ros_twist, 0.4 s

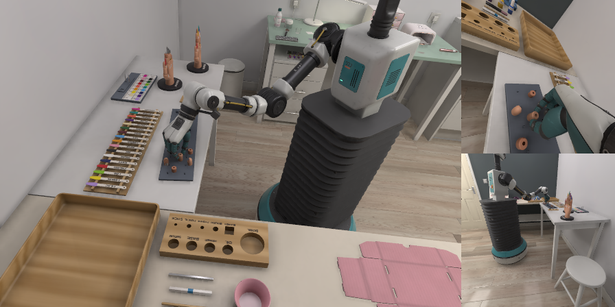R 698 -155 818, 0 0 -100, 94 35 0, 6, tips 15 31 124, 16 61 126, 6 43 74, -10 41 66, -21 40 59. Base. Camera 996 559 1516, -44 -60 -66, -85 53 8

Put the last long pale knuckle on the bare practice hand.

twist: {linear: {x: -0.004, y: -0.008, z: 0.015}, angular: {x: 0.00, y: 0.00, z: -0.02}}
gripper: {position: 0.000}
thumb: {thumb_x: 0.003, thumb_y: 0.018, thumb_z: -0.006}
index: {index_x: 0.004, index_y: -0.018, index_z: -0.008}
middle: {middle_x: 0.000, middle_y: 0.000, middle_z: -0.008}
ring: {ring_x: 0.000, ring_y: 0.000, ring_z: -0.007}
little: {little_x: 0.001, little_y: 0.000, little_z: -0.006}
cmd_vel: {linear: {x: 0.000, y: 0.000}, angular: {z: 0.000}}
